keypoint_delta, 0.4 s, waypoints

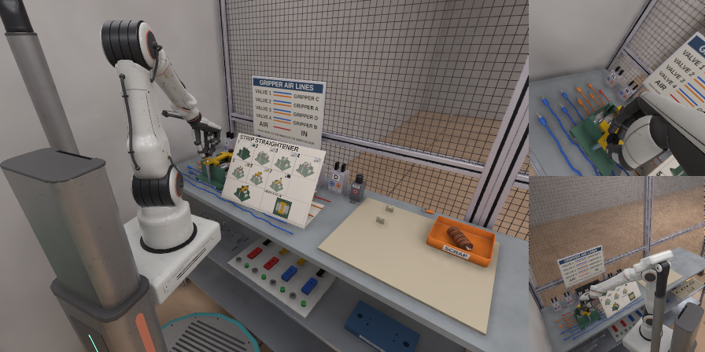R -282 470 1170, 0 100 -2, 39 2 92, 18, tips 21 45 176, 34 84 178, 9 84 178, -14 61 79, -31 59 73. Base. Camera 640, -1 45 89, 100 2 0

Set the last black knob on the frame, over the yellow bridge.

R496503504506501518494500490t502524492i497485495m499489495r500500500l501499501 B500500500
